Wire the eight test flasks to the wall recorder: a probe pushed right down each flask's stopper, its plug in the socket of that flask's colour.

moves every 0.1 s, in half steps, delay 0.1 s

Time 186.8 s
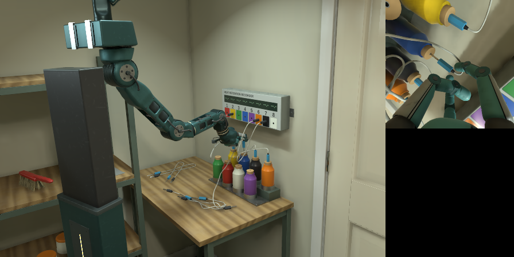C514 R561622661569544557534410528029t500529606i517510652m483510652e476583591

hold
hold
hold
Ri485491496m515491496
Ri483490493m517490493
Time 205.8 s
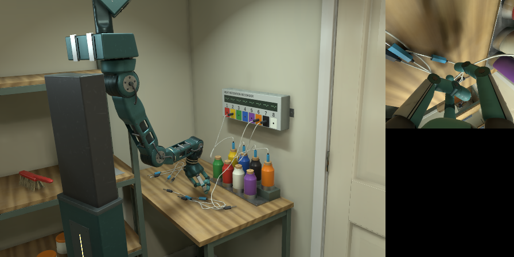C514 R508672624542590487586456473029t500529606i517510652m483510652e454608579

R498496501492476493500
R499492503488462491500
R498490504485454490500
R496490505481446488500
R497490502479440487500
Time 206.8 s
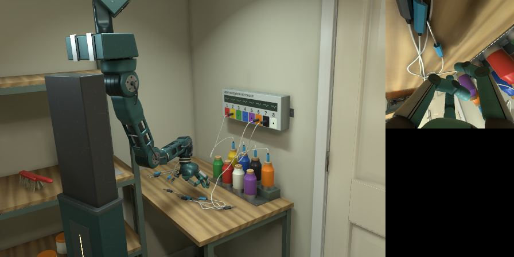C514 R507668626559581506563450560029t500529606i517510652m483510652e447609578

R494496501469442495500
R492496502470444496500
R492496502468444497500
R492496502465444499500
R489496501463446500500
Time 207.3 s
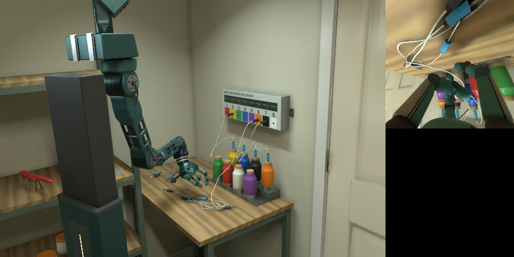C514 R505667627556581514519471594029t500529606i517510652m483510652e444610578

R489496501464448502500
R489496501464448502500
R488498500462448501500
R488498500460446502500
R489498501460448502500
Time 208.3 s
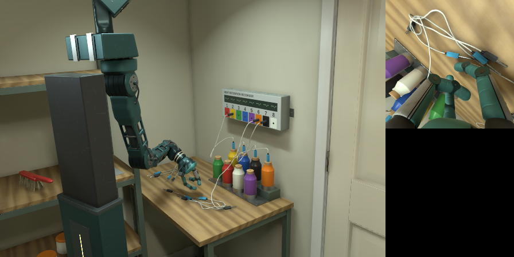C514 R499666627543590498431535564029t500529606i517510652m483510652e441610578

R496504500462456501500
R497504502469464502500
R498516501479478500500
R500524500491490501500
R500518500
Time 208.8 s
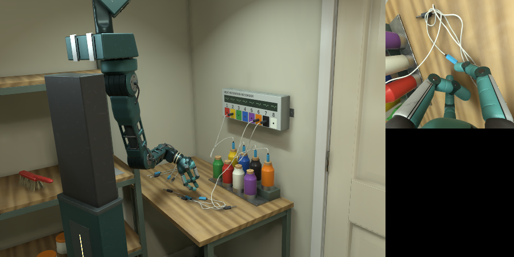C514 R498669627545588486416547527029t500529606i517510652m483510652e440610579

hold
hold
hold
hold
hold
R503498498509508499500
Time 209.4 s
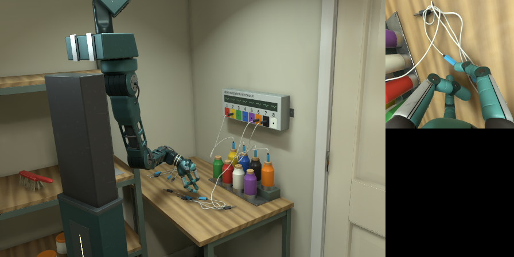C514 R498670627545588486416547526029t500529606i517510652m483510652e440610579

R506498499518520499500
R508496498527530498500
R511494499533538497500
R512494498537546497500
R512494498542550497500
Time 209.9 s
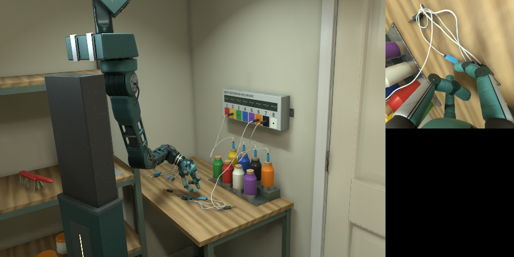C514 R500669627544590495427539555029t500529606i517510652m483510652e441610579

R512494498542552497500
R511496496540552498500
R512496498539552496500
R511498496539552496500
R510498497539552496500
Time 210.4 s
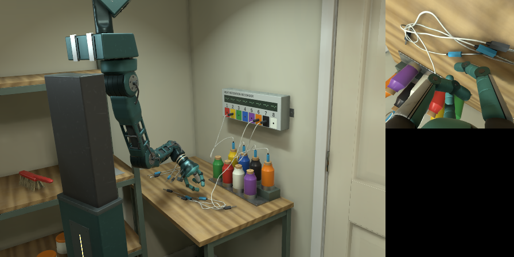C514 R504668626548587507465512593029t500529606i517510652m483510652e443610579

R508498498539552496500
R508500498537554497500
R508500498536554498500
R508500498536554498500
R505500497535554501500
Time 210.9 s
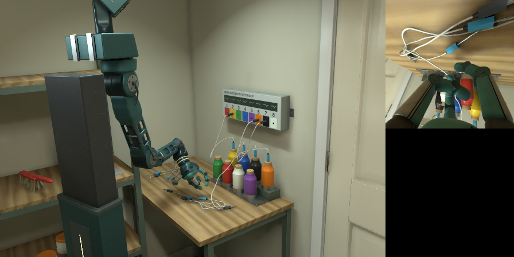C514 R506668626556582511513478597029t500529606i517510652m483510652e445610578

R505500497533554502500
R506500499533556502500
R504500500532558503500
R503500498530558504500
R503500498526558506500
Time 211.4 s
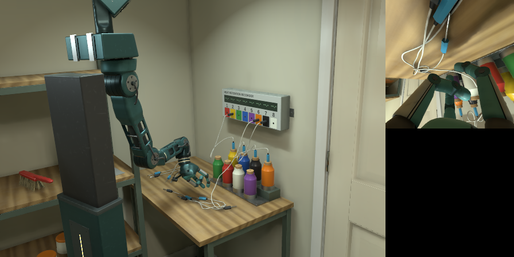C514 R507668625560580505558453567029t500529606i517510652m483510652e448609578

R503500498527558507500
R502500499526558508500
R502500499524560509500
R502502499525560511500
R502504499523558512500
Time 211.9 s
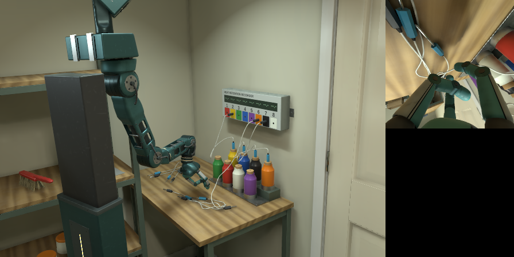C514 R508668625553584493584448514029t500529606i517510652m483510652e451608579

R501504497519552512500
R501506497515544510500
R502514499510528506500
R501522502506512503500
R501516502503504501500
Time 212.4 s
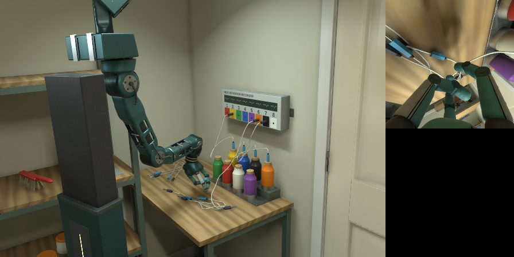C514 R507671624542590487586456474029t500529606i517510652m483510652e454608578

hold
hold
hold
hold
R498498501496488498500
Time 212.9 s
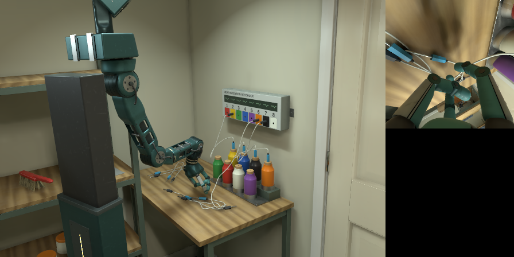C514 R508672624542590487586456473029t500529606i517510652m483510652e454608578

R498496501492474493500
R498494504488462491500
R498492504483454491500
R498490504480446489500
R498488504479442487500
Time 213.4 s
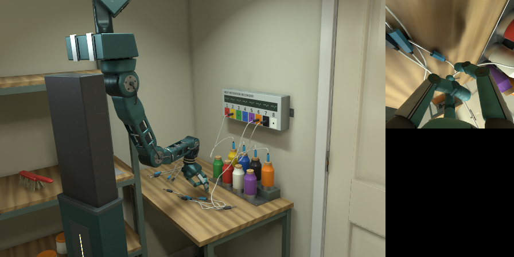C514 R507670625553585494585448510029t500529606i517510652m483510652e451608579

R496490505478440490500
R495492503474440492500
R495492503473440493500
R495492503473440493500
R495494503472442495500
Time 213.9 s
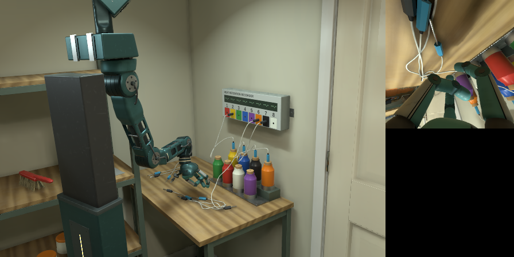C514 R506668627559580507559451564029t500529606i517510652m483510652e447609578

R494496501470442496500
R492496502470442496500
R492496502468444497500
R492496502467446498500
R489496501465446499500
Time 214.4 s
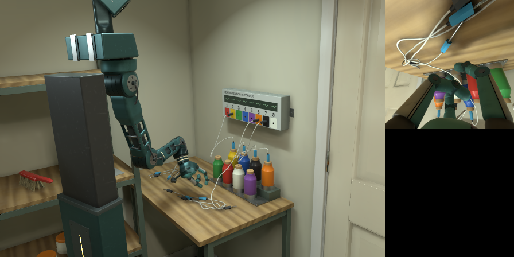C514 R505667627555582514515474595029t500529606i517510652m483510652e445610578

R489496501463446500500
R489498501462446501500
R489498501462448501500
R489498501462448501500
R488498500460448502500
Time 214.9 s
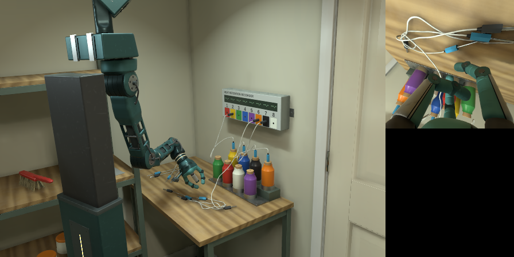C514 R502666628548587510467508594029t500529606i517510652m483510652e442610578

R489500501458448503500
R491500501458450503500
R492502502458450503500
R494504501457450502500
R494504501457450502500
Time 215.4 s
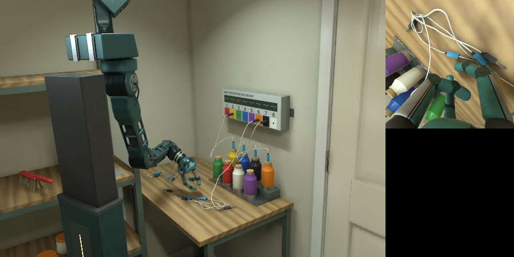C514 R499666628543590496428537559029t500529606i517510652m483510652e441610579

R496504500462456501500
R496506500469464502500
R497514499479478500500
R500524500491490501500
R500518500
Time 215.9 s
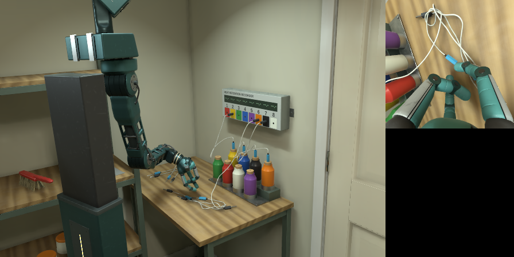C514 R498669627545588486416547526029t500529606i517510652m483510652e440610579

hold
hold
R500500500
hold
hold
hold
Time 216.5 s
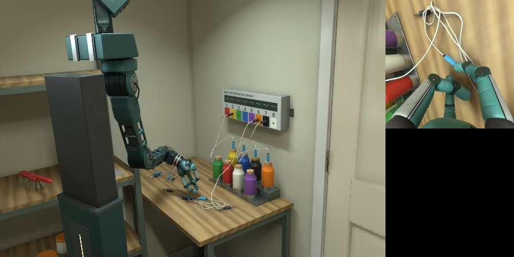C514 R498670627545588486416547527029t500529606i517510652m483510652e440610579

R502498499509510499500
R506496499520520498500
R511496499529532497500
R511496496536542498500
R512494498542548497500
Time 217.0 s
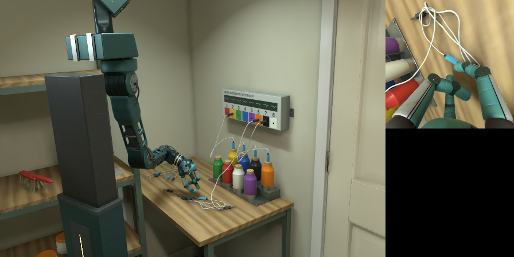C514 R500670627544589492423542548029t500529606i517510652m483510652e441610579

R512492498544552496500
R512494498544556496500
R511496496543556494500
R511496496543556494500
R511496496544556496500
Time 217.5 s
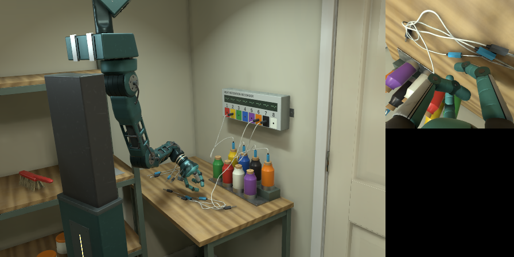C514 R503668627548587506460516590029t500529606i517510652m483510652e443610579

R511498499542558497500
R510500497540558498500
R508500498539558496500
R507500496539558496500
R508500498538558499500
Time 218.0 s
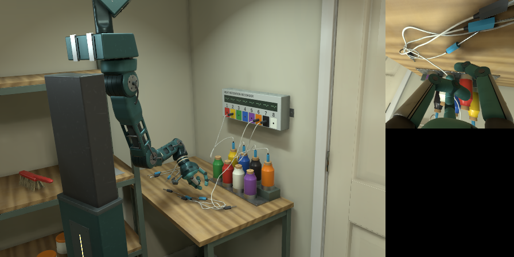C514 R506668626557582510512479597029t500529606i517510652m483510652e445610579

R507500496537560500500
R506500499535560501500
R503500498533560504500
R503500498532562507500
R503500498532564507500
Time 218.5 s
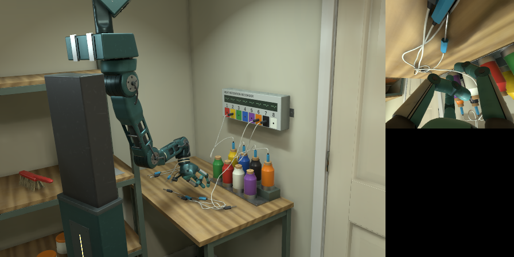C514 R507668625560580503560452565029t500529606i517510652m483510652e448609579

R503500498529564506500
R502500499528564509500
R502502499528564512500
R502502499526564513500
R501504497521556513500
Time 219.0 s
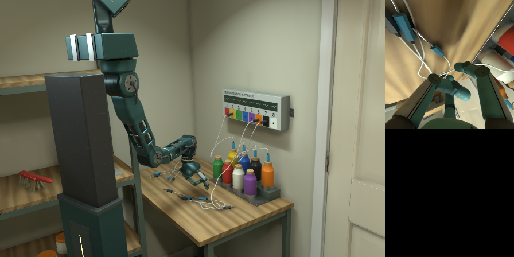C514 R507668624552585491586449506029t500529606i517510652m483510652e452608579

R501506497516546512500
R502514499511530507500
R501522502506514503500
R501516502
R501506502
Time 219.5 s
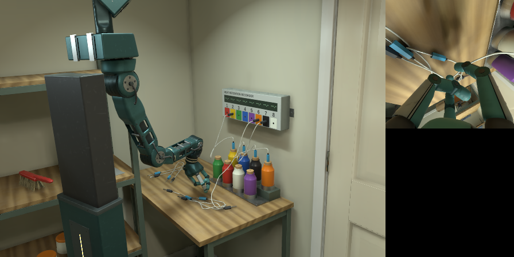C514 R507672624542590487586456474029t500529606i517510652m483510652e454608579

R500500500500500500500
hold
hold
hold
hold
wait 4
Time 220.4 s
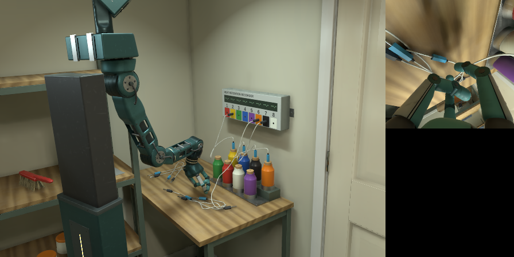C514 R507672624542590487586456474029t500529606i517510652m483510652e454608579

hold
hold
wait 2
R494510501
R486520503
R482524505
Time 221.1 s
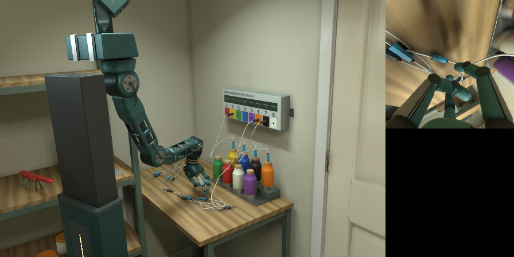C514 R507674624542590487586456474029t500529606i517510652m483510652e453608579

R484524504502500499500
R486528503
R488530502
R492524502
R498516501
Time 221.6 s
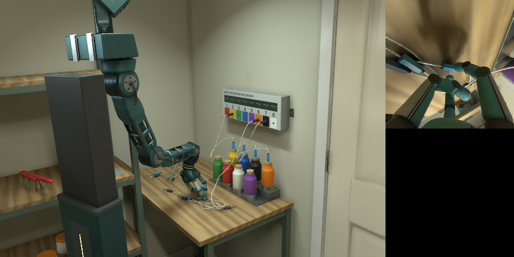C514 R503681625542590487586456473029t500529606i517510652m483510652e452608579

R500508500
hold
hold
Ri491495500m508495500
Ri483490494m517490494
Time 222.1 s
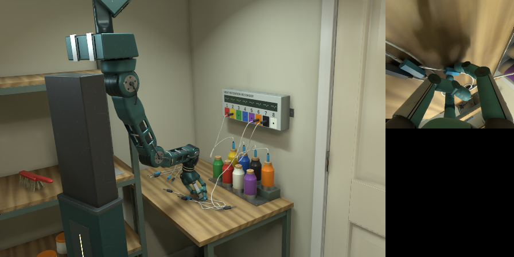C514 R503682626542590487586456473029t500529606i517510652m483510652e452608579

Ri484491493m517490493
Ri479488487m521488488
Rm520488487
hold
hold
hold
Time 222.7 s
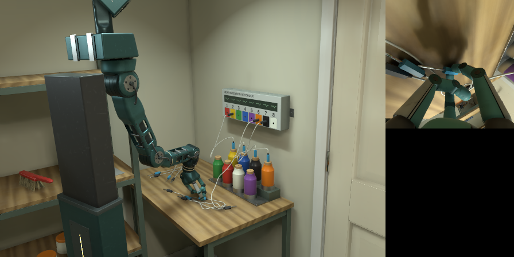C514 R503682626542590487586456473021t500529606i512507652m488507652e452608579

hold
R498482501
R498462501500502500500
R499456503498514501500
R501462506497530502500
R502472512497546499500
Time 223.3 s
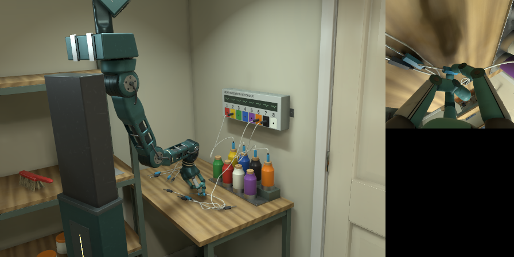C514 R503674626540590482583456465020t500529606i511506652m489507652e453608580

R500484516497556499500
R498492517497562499500
R498498520500562500500
R498504520502562499500
R496508521502562499500
